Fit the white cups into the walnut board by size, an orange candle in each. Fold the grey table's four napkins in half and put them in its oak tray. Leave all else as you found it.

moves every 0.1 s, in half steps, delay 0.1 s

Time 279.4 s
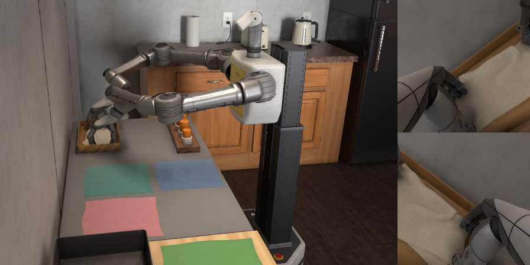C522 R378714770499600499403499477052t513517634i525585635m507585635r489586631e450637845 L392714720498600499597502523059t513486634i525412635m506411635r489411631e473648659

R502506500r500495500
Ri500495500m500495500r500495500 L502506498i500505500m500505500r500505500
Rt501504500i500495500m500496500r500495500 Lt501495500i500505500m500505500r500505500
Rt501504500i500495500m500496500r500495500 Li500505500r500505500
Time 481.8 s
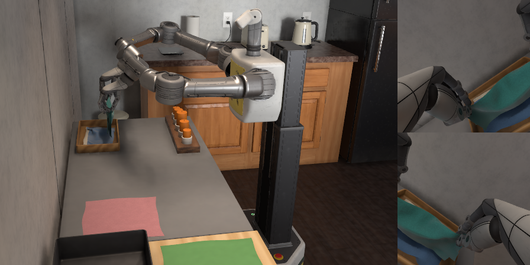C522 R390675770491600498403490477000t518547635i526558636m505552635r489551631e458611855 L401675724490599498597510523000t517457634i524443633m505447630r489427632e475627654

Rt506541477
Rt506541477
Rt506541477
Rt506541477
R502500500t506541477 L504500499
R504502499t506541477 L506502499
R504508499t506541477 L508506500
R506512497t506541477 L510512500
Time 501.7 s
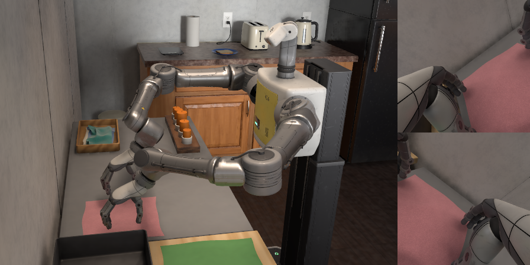C522 R435705601500600500403500477074t511506634i525596636m506596635r489596631e464628691 L445705552498600500597502523074t511494634i525404636m506404635r489403631e545639514

R501536504498502500500 L499534504498500500500
R501522504 L501522504
R501508504
hold
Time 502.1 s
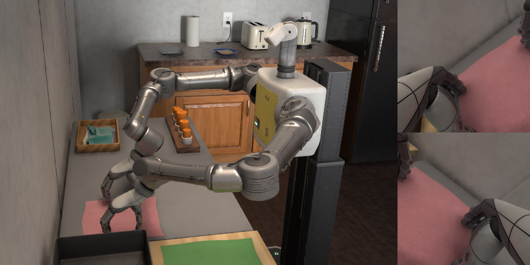C522 R434714602500600500402500478074t511506634i525596636m506596635r489596631e464633690 L444714553498600499597502522074t511494634i525404636m506404635r489403631e543643515

L500498502
L500498502
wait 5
R500500502 L502500502
R500504502 L502504502
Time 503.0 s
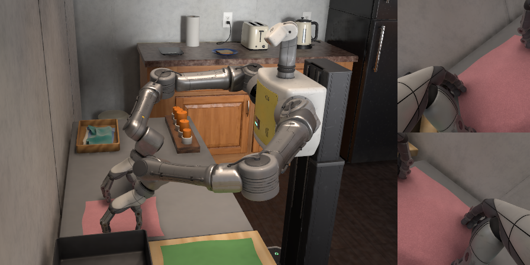C522 R434714602499600500402499478074t511506634i525596636m506596635r489596631e464633690 L444714553498600499597502522074t511494634i525404636m506404635r489403631e543643515

R501508504 L502508502
R503508504 L501508504
R502506502 L501506504
R502506502 L502504502
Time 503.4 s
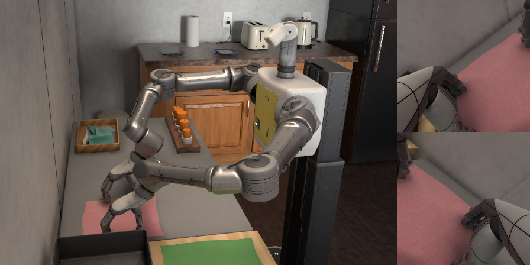C522 R434715602500600500402500478074t511506634i525596636m506596635r489596631e465634690 L444715553498600499597502522074t511494634i525404636m506404635r489403631e543644515

L502504502
hold
hold
Lt500498500i500515499m500513500r500514500
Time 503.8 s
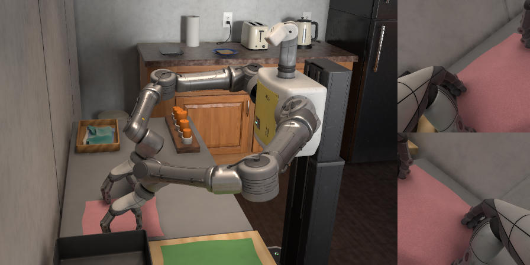C522 R434716602499600500402499478074t511506634i525596636m506596635r489596631e465634690 L444716553498600499597502522074t511494634i525404636m506404635r489403631e543644515

Lt503482500
Lt503481500i500511500m500513500
Rm501501501
Lm500504500
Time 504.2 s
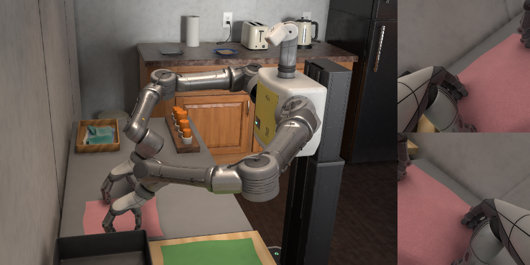C522 R434716602499600500402499478074t511506634i525596636m506596635r489596631e465634690 L444715553498600499597502522054t512487634i525418635m506416636r489417631e543644515

Rt500499500
hold
hold
Rt500499499
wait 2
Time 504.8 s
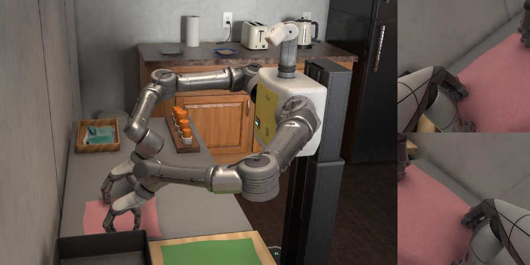C522 R434715602499600500402499478074t511506634i525596636m507596635r489596631e465634690 L444715553499600500597502522050t513484634i525418636m506417636r489417631e543644515

Rm500501501
Rt501509501i500492500m500492500r500493500
Rt502515501i500486500m500487500r500486500
hold
Rm500489500
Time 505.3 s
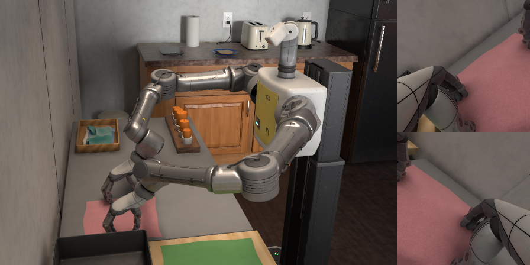C522 R434715602499600500402499478062t512510634i525586636m507590635r489586631e465634690 L444715553499600500597502522049t513483634i525418636m506417636r489417631e543644515

hold
hold
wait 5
Lt501494500i500510500m500510500r500506500
Lt503482500
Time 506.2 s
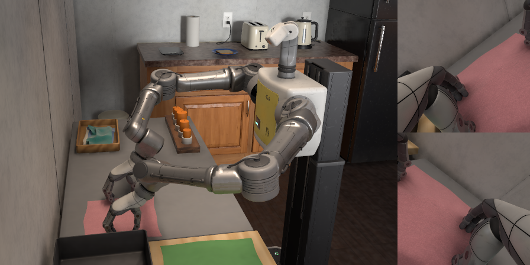C522 R434715602499600500402499478053t513514634i525582636m507584635r489583631e465634690 L444715553498600500597502522049t513483634i525418636m506417636r489417631e543644515

hold
hold
hold
hold
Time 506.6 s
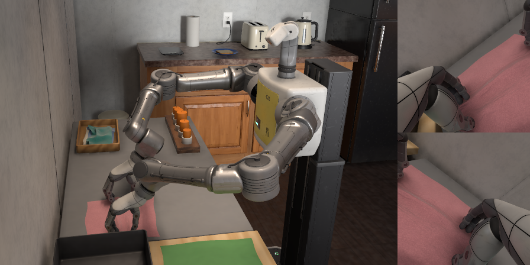C522 R434715602499600500402499478052t513515634i525582636m507584635r489583631e465634690 L444715553499600500597502522034t514477635i525427636m506427636r489423631e543644515

hold
hold
hold
Rt502515500i500490500m500489500r500494500
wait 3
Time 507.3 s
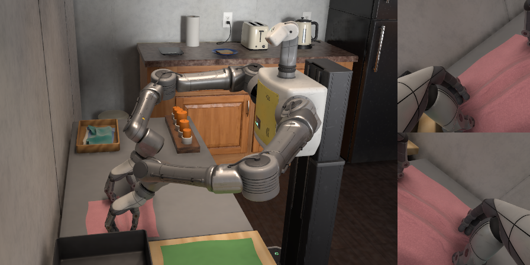C522 R435715602500600500402500478041t513519635i525575636m507577636r489578631e465634690 L444715553499600500597501522032t514476636i525427636m506427636r489423631e543644515

hold
Rm500499500
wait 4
R496504503 L498506502
hold
hold
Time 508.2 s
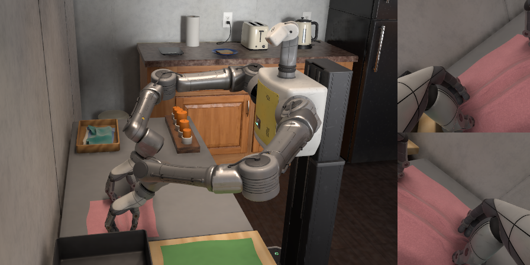C522 R435715602500600500402500478036t513520635i525572636m507572636r489577631e465634690 L444715553499600500597501522032t514475636i525427636m506427636r489423631e543644515

L500504500
hold
L500504502
R498504502
